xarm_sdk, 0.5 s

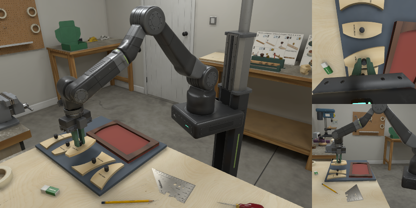R 685 99 90, 0 0 -100, -86 -51 0, 14. Camera 721 930 594, -37 -84 -41, -91 41 -2
arm.set_servo_cartesian([684.6, 99.1, 89.6, -179.8, 0.0, -59.4])
arm.set_gripper_position(111)

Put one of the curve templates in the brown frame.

arm.set_servo_cartesian([646.8, 63.6, 101.1, -180.2, -0.1, -12.9])
arm.set_gripper_position(0)
